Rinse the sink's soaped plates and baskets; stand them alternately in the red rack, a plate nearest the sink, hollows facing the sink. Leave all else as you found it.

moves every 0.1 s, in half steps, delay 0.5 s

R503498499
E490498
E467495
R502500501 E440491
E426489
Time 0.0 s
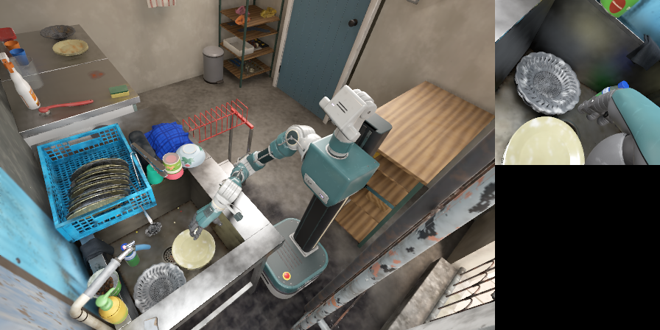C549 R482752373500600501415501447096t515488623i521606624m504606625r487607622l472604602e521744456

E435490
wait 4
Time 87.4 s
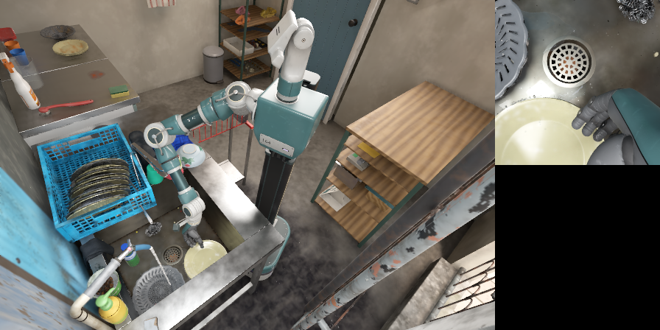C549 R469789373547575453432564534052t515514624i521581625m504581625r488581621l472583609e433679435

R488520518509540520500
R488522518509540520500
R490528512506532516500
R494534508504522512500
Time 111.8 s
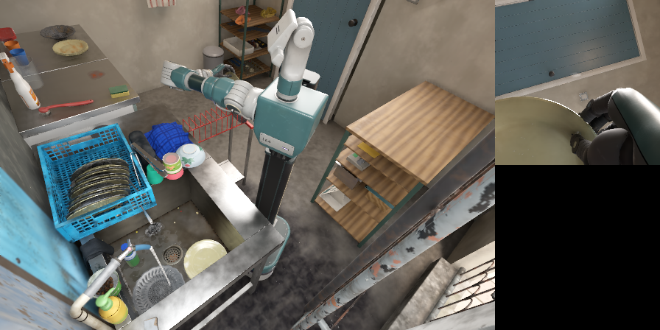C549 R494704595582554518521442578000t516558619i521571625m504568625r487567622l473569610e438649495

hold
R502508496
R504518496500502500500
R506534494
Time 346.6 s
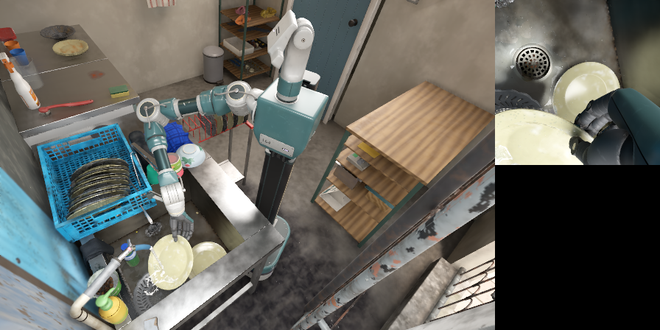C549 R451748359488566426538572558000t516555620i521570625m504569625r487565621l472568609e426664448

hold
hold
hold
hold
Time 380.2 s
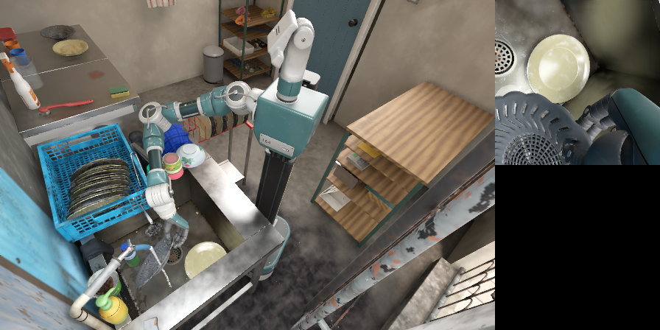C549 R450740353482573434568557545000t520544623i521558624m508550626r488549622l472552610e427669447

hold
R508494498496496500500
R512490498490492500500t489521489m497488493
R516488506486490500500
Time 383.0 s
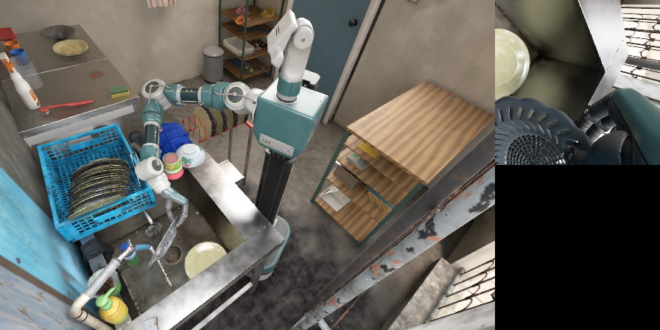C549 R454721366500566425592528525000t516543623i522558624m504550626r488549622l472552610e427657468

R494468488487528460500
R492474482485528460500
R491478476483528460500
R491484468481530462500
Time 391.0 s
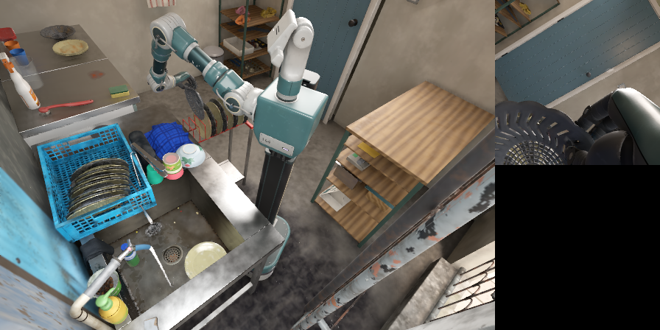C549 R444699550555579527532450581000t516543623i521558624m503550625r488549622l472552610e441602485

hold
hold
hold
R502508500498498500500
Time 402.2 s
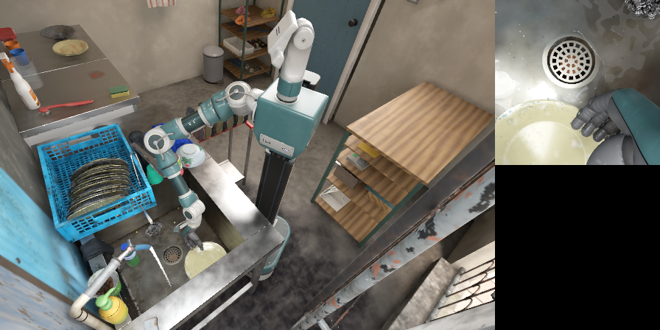C549 R469794373546574452431565533052t515513625i521580625m504580626r488581622l473582609e434678428

hold
hold
hold
hold
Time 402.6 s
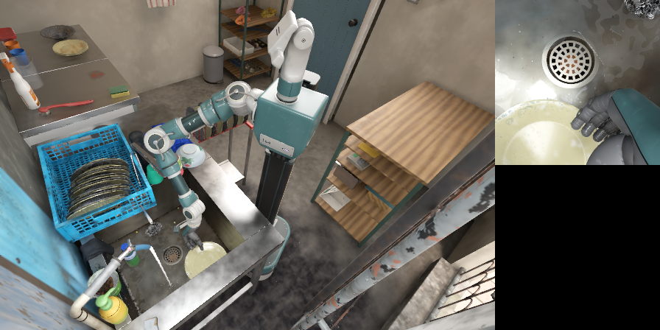C549 R469794373546574452431565533052t515513625i521580625m504580626r488581622l473582609e434678428

hold
hold
hold
hold
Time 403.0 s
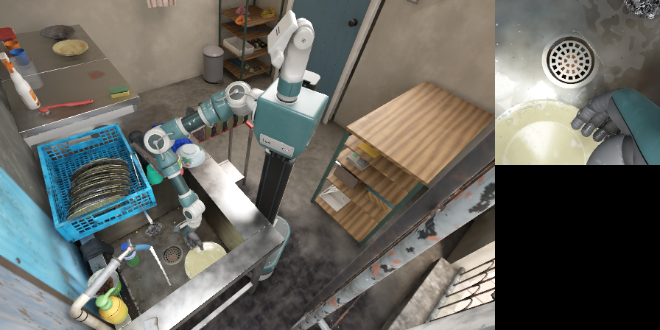C549 R469794373546574452431565533052t515513625i521580625m504580626r488581622l473582609e434678428

hold
hold
hold
hold
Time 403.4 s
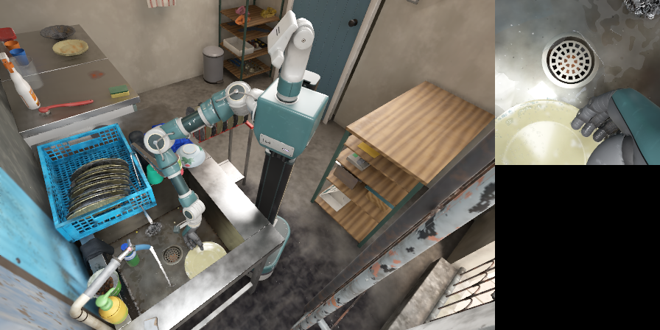C549 R469794373546574452431565533052t515513625i521580625m504580626r488581622l473582609e434678428

hold
hold
hold
hold
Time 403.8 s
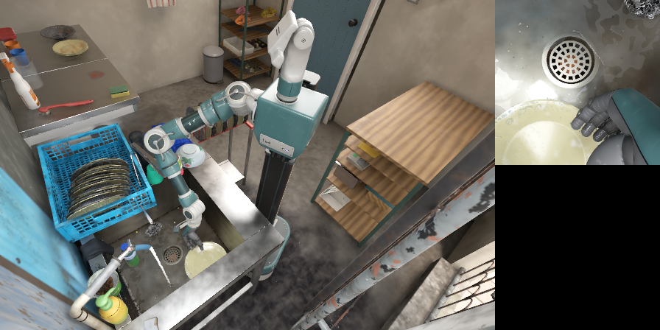C549 R469794373546574452431565533052t515513625i521580625m504580626r488581622l473582609e434678428

hold
hold
hold
hold
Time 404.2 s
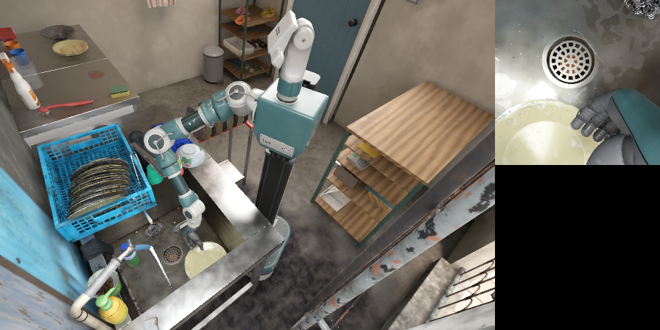C549 R469794373546574452431565533052t515513625i521580625m504580626r488581622l473582609e434678428

hold
hold
hold
hold
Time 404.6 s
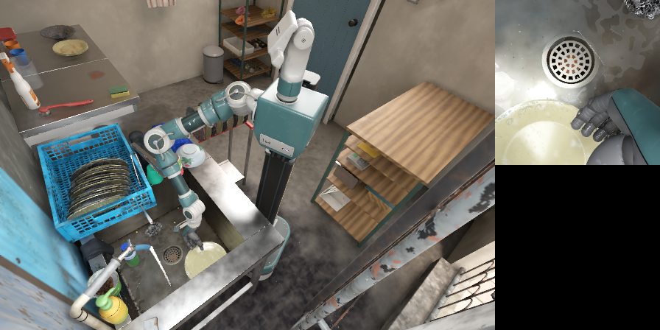C549 R469794373546574452431565533052t515513625i521580625m504580626r488581622l473582609e434678428

hold
hold
hold
hold
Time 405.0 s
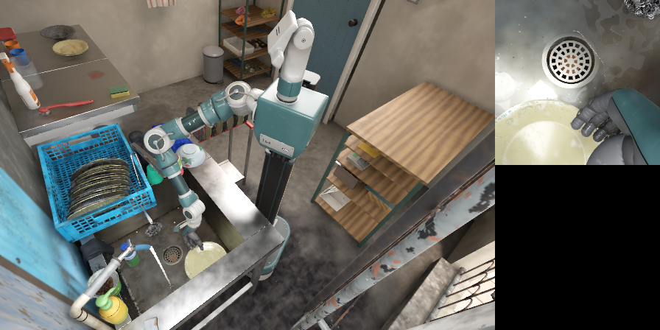C549 R469794373546574452431565533052t515513625i521580625m504580626r488581622l473582609e434678428

hold
hold
hold
hold
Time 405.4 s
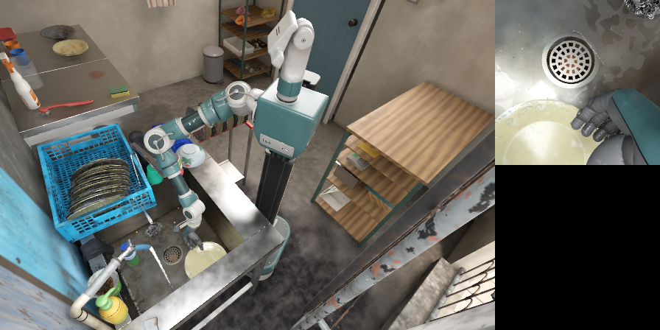C549 R469794373546574452431565533052t515513625i521580625m504580626r488581622l473582609e434678428

hold
hold
R500504504504504502500t500505500i500495500m500494500r500495500l500494500
R498508510510508504500
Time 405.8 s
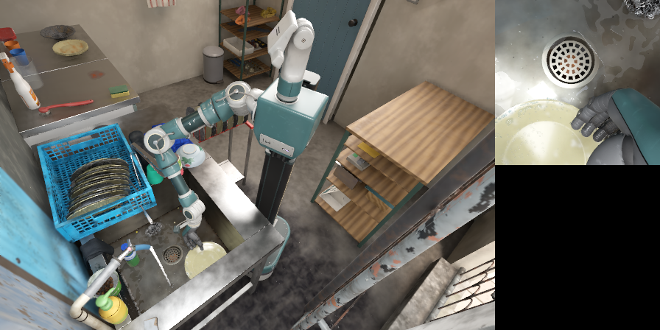C549 R469794373546574452431565533052t515513625i521580625m504580626r488581622l473582609e434678428

R495514520516516508500t500505500i500495500m500494500r500495500l500494500
R489520526522520509500t500504500i500496500r500496500
R489528530526522509500t500507499i500496499m500498499
R489532524524522509500t500501500i500498500m500499500
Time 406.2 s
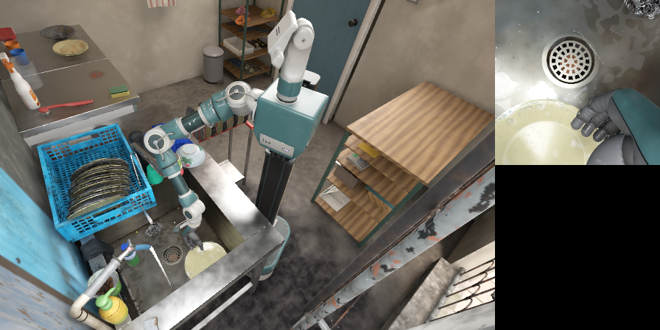C549 R469794373546574452431565534052t515513625i521580625m504580626r488581622l473582609e434678428

R494536518518516508500t500506499i500496499m500497499
R498538510510510504500t500499500i500501500m500500501
R502536504504504502500i500501500m500501500
R504530500m500501500
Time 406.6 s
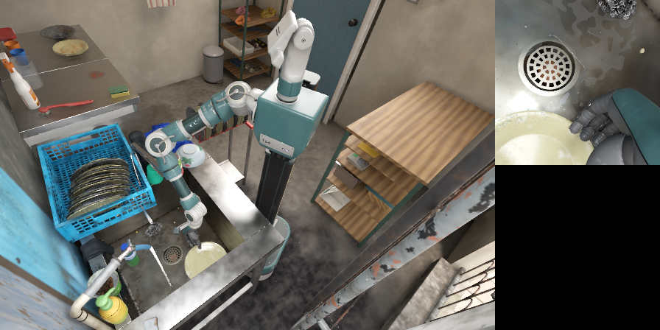C549 R467798377537582457433556549039t515519625i521574625m504573626r488575622l473575609e435680425

R504520498
R502510498
hold
hold
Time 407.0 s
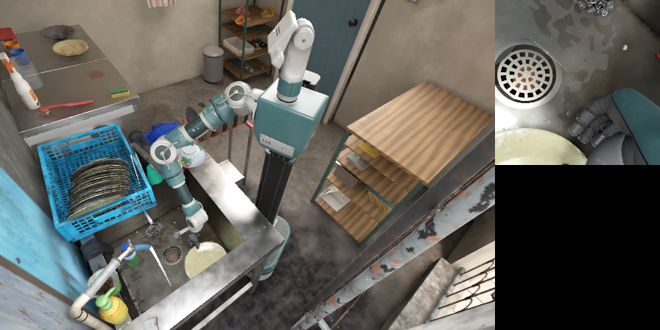C549 R465806381530588463437547562033t515523624i521571625m504572626r488573622l473575609e440685421

hold
R504498500498500498500t500504500i500496500m500495500r500494500l500495500
R508496496496498498500
R512494492494496496500t500504500i500496500m500495500r500494500l500495500
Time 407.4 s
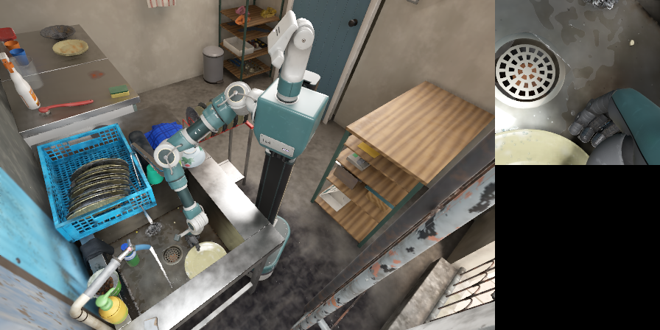C549 R465810380529588463437547562036t515521624i521572625m504572625r488573622l473575609e443688420

R514492490490494492500t500503500i500496500m500495500r500494500l500495500
R512490490486494490500t500503500i500496500m500495500r500494500l500495500
R512486494484494490500t500503500i500501500m500495500r500494500l500495500
R510482496480492489500t500504500m500495500r500494500l500496500
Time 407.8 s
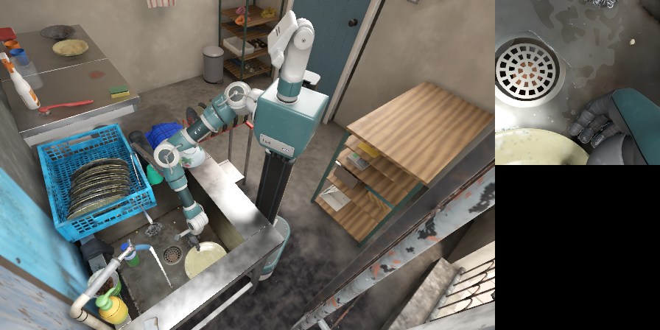C549 R466810380530588462437548561032t515523624i521571625m504570625r488571622l473573609e442688420

R510480494476492487500m500497500r500494500l500496500
R508478494474492487500t499504500m500500499r500494500l500496500
R508476496474492487500t499504500r500494499l500496500
R508480496478492487500t500504500r500494499l500496500
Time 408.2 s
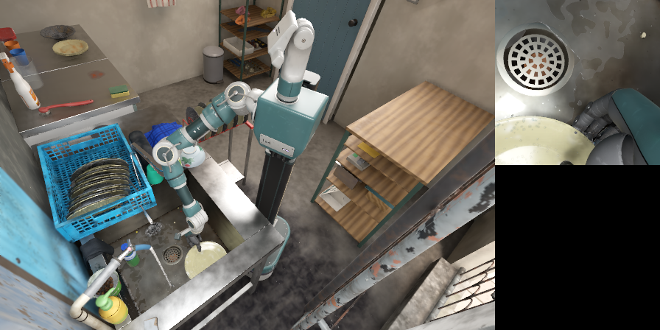C549 R468808378536583457438556555023t516527624i521566625m504564625r488563622l473566609e441687422

R506486498484494490500t500504500l500496500
R504492498490498494500t500504500m500501500r500499500l500496500
R502496500496500498500t500504500r500501500l500496500
Rt500504500l500496500
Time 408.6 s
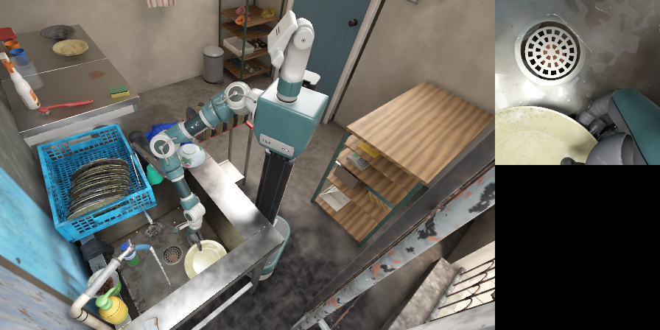C549 R470803376546571446441569541020t515531624i521569625m504563625r487556622l472561609e438686430

Rt500504500
Rt500504500
Rt500504500m500501500
Rt500501499i500499500m500500501r500508500l500508500
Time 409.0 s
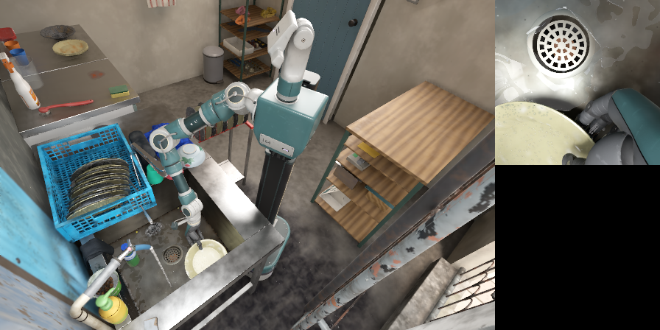C549 R471801376552562441444577531015t515536624i521569625m504563625r487552622l472556609e436685436

Rt501510496i499494499m500497499l500511500
Rt502519491i499488497m500494498r500507500
Rt503525487i499485496m500492497
Rt502516492i500490497m500495498r500499500
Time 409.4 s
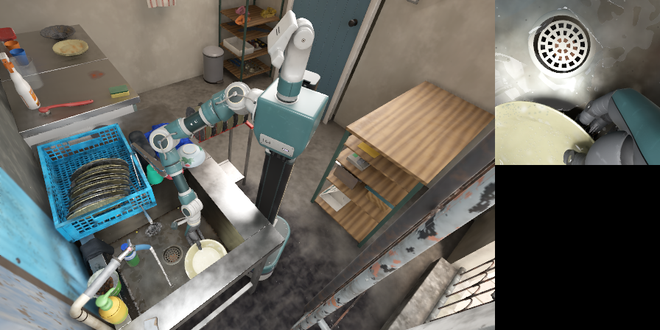C549 R471801376552562441444577531011t515541624i521569625m504564625r487553622l472553609e436685436

R502492504502502502500i500489497m501494498r501497499l500499500
R502480506502506504500t502515492
R500464508504510506500t502516492r500498499
R498452514508514508500r500498500
